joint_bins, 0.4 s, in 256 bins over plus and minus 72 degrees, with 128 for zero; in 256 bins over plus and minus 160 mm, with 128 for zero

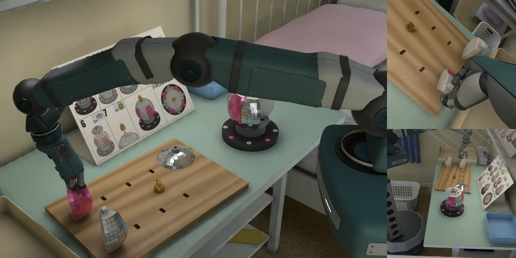R joints 8 74 40 76 -146, 705 -122 128, 31 -38 -87, -69 54 -48, 8, tips 16 33 124, 17 68 107, 6 44 74. Torso joints 691. Base. Camera 351 734 833, 5 -84 -55, -100 -5 -1

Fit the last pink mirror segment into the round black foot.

128 128 128 128 128 0 129 143 124 128 128 128 128 128 128 128 128 128 128
